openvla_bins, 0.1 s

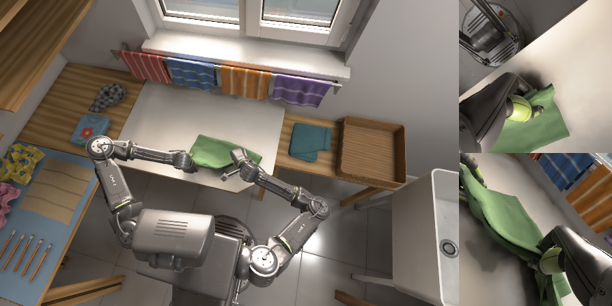R 28 40 1117, -2 26 96, -33 -91 24, 0, tips 13 36 126, 19 51 126, 5 52 126, -12 46 120, -28 53 109. L -191 22 1147, 15 -50 85, 10 -85 -51, 0, tips 16 -37 125, 21 -54 126, 4 -49 126, -12 -47 122, -28 -49 109. Base. Camera 1887, -7 -39 -92

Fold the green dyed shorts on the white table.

128 128 128 128 128 128 0 127 114 131 129 141 130 128 138 129 128 133 128 128 133 128 128 128 128 128 128 128 3 127 142 131 128 117 130 127 117 130 128 117 130 129 119 128 128 128 128
